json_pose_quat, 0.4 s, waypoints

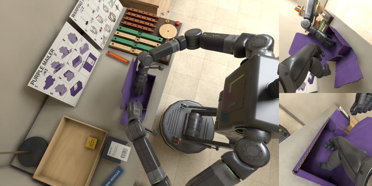R 490 -34 17, 0 0 -100, -3 100 0, 62, tips 15 8 124, 21 84 125, 4 85 125, -13 86 121, -26 81 111. L 492 153 134, 38 -6 -92, -2 100 -7, 16, tips 17 -25 106, 17 -68 108, 7 -44 74, -9 -40 65, -22 -39 60. Base. Camera 400 316 999, 9 -30 -95, -95 -30 0
{"right": {"position": [0.490, -0.034, 0.017], "rotation": [0.001, 0.015, -1.000, -0.002], "gripper": 0.062, "thumb": [0.015, 0.008, 0.124], "index": [0.021, 0.084, 0.125], "middle": [0.004, 0.085, 0.125], "ring": [-0.013, 0.086, 0.121], "little": [-0.026, 0.081, 0.111]}, "left": {"position": [0.492, 0.153, 0.134], "rotation": [0.191, -0.015, 0.981, -0.032], "gripper": 0.016, "thumb": [0.017, -0.025, 0.106], "index": [0.017, -0.068, 0.108], "middle": [0.007, -0.044, 0.074], "ring": [-0.009, -0.040, 0.065], "little": [-0.022, -0.039, 0.060]}, "base": [0.000, 0.000, 0.000]}

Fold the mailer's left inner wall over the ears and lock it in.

{"right": {"position": [0.487, -0.034, 0.002], "rotation": [-0.002, 0.015, -1.000, -0.001], "thumb": [0.015, 0.009, 0.124], "index": [0.021, 0.086, 0.126], "little": [-0.027, 0.086, 0.109]}, "left": {"position": [0.478, 0.186, 0.153], "rotation": [0.126, -0.022, 0.990, -0.068], "index": [0.017, -0.068, 0.107], "little": [-0.021, -0.039, 0.059]}}
